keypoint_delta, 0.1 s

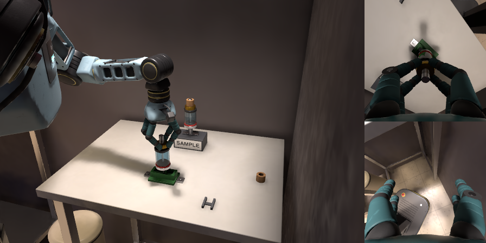R -3 583 380, 31 78 54, 76 14 -64, 112, tips 19 -66 131, 19 66 131, -19 66 131, -19 -66 131. L -69 415 761, 0 100 1, -92 0 -40, 12, tips 19 14 129, 19 -14 129, -19 -14 129, -19 15 129. Base. Camera 1401, -1 42 91, 100 2 0

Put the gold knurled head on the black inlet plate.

R500500500 L498501501511501516492501482t498487494i502524487m502524487r502473485 B500500500
